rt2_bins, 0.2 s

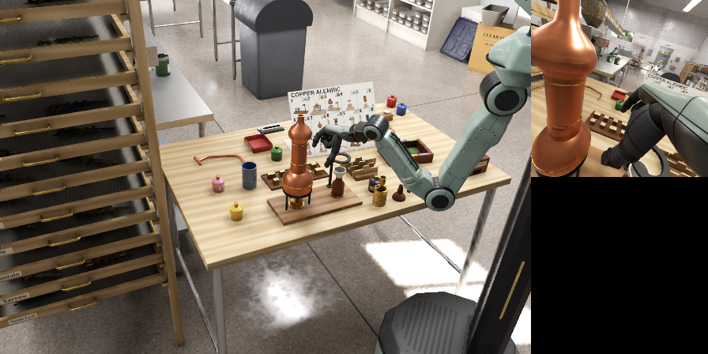R 622 49 213, 42 12 -90, 71 -66 24, 61, tips 20 1 149, 19 111 150, 8 52 89, -13 48 80. Base. Camera 151 1551 1133, 35 -76 -55, -90 -43 1

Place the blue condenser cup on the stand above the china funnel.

0 143 129 124 118 136 154 120 128 128 128 128 128 128 128 128 128 128 128 128 128 128 128
